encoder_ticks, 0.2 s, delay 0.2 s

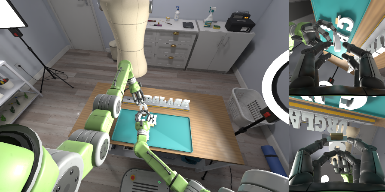R joints -55 -11 11 81 79 58 158, 504 70 127, 98 8 -17, -11 98 -17, 49, tips 18 -32 147, 18 33 147, -18 8 141, -18 -8 141. L joints 0 35 36 19 87 -148 -105, 556 95 181, -39 -42 -82, 89 6 -46, 29, tips 18 22 147, 18 -23 147, -18 -23 147, -18 22 147. Torso joints 760. Base. Camera 108 11 839, 60 8 -79, 14 -99 0
1426,1928,2173,2966,2952,2704,3849,49,18,-32,147,18,33,147,-18,8,141,-18,-8,141,2052,2444,2457,2261,3041,365,850,29,18,22,147,18,-23,147,-18,-23,147,-18,22,147,760,0,0,2048

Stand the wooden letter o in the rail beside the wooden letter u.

1426,1928,2173,2965,2952,2704,3848,34,18,-14,142,18,8,141,-18,9,142,-18,-10,142,2041,2408,2445,2300,3018,400,833,14,18,14,147,18,-16,147,-18,-16,147,-18,13,147,760,0,0,2048
